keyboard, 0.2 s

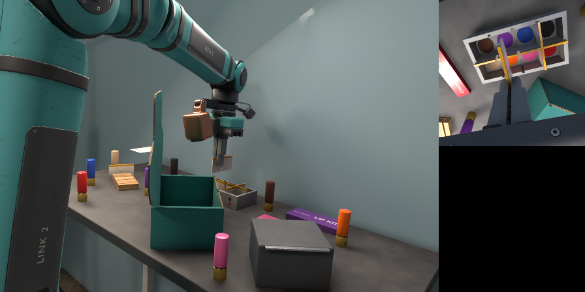R 9 221 917, -6 100 -5, 70 0 -71, 2. Base. Camera 329, 1 19 98, 100 -6 0

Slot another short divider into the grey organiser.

> d5 f11 s3 q1 x2
